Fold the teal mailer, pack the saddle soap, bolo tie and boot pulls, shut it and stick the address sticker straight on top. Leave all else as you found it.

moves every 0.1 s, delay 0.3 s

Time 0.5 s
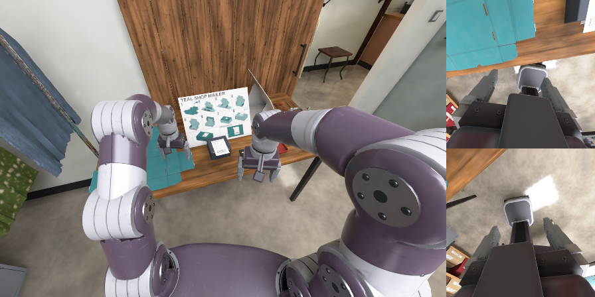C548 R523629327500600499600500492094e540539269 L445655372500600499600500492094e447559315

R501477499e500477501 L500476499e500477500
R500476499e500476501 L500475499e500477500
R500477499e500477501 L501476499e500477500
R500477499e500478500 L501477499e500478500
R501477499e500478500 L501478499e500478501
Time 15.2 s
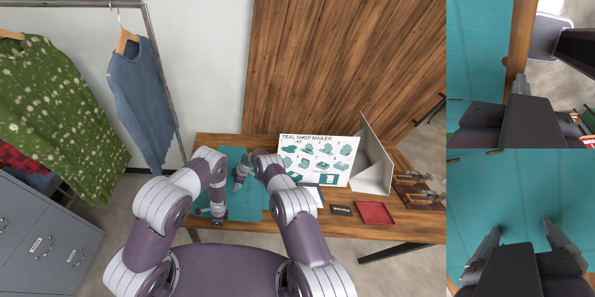C548 R512728380474597502508500600093e534620333 L489727321498599486489486402000e486601321

hold
L501504508
L502502516
L502501520
L500500514
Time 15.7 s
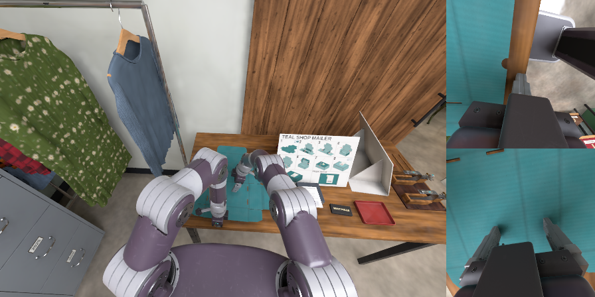C548 R512728381474597502508500600093e534621333 L489729322498599486489486402000e486602323

L500500508
L500499505
L500497505
L501495504
L501491504
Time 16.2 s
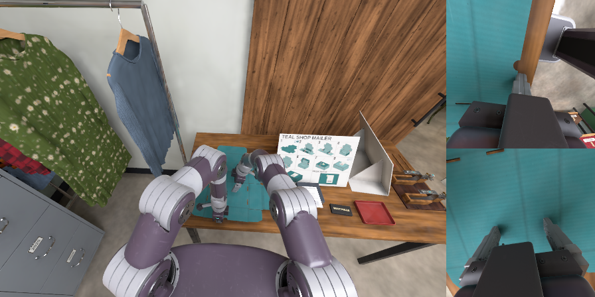C548 R512728380474597502508500600094e534621333 L490729327498599485489485402000e485603326

L501488504
L502485506
L502483508
L502482510
L502484510
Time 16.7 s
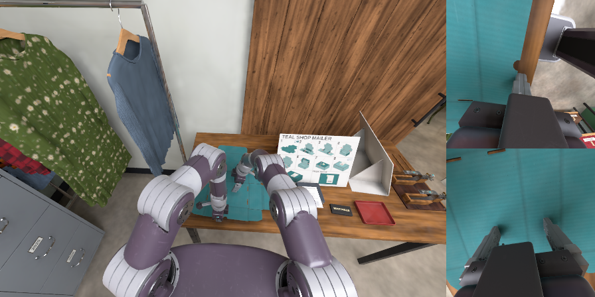C548 R512728380474597502508500600093e534621333 L490726327498599485489485402000e485600325

L502496502503500497500
L501510492505500495500
L500519489505500494500
L499520491504500495500
L499516494503499497500
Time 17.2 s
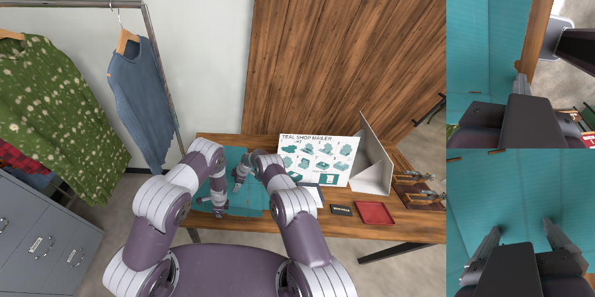C548 R512728380474597502508500600093e534621333 L490720330498599485489485402000e483595324

L499508500
L500502506
L501498510
L500494508
L501488509
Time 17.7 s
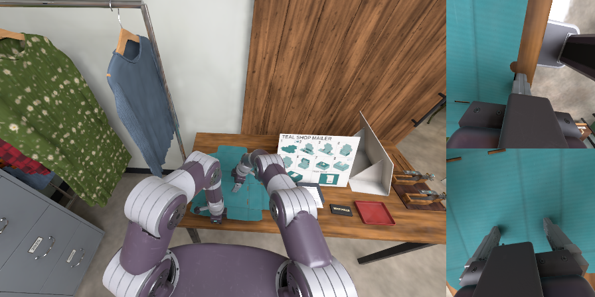C548 R512728380474597502508500600093e534621333 L490729326506600492489493401000e480603319

L502485509
L502483511
L503482514
L503481517
L503482521
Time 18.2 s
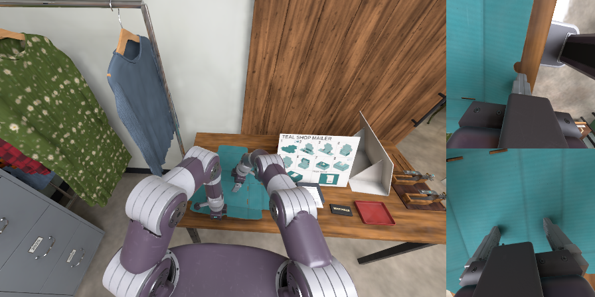C548 R512728380474597502508500600093e534621333 L490725329505599491488492401000e480599322

L504484524
Re500503500 L504488528e498493512
L504492529
L503496521
hold
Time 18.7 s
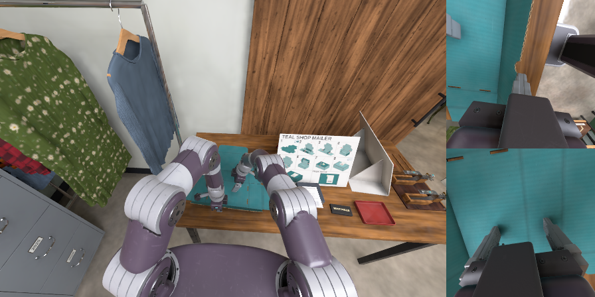C548 R512728380474597502508500600093e534621333 L491716337506599491488492401000e479592325

hold
hold
L501501508
L502503515
L502506519
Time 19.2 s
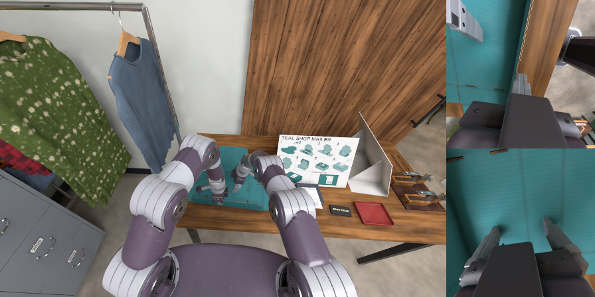C548 R512730380474597502508500600093e534622333 L492716345506599492489493401000e479593328

L502508519
L501511517
L501512515
L500509508
L500502503501500500510
